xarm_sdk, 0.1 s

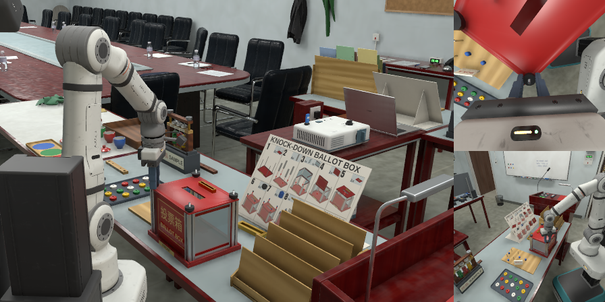R 398 -111 180, 0 0 -100, -100 9 0, 24. Base. Camera -964 -350 755, 95 1 -32, 2 -100 2
arm.set_servo_cartesian([398.1, -110.7, 180.5, 179.9, 0.0, -95.3])
arm.set_gripper_position(187)
base.move(0.0, 0.0, 0.0)

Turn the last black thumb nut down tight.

arm.set_servo_cartesian([398.1, -110.9, 180.4, 180.0, 0.0, -94.8])
arm.set_gripper_position(303)
base.move(0.1, 0.0, 0.0)
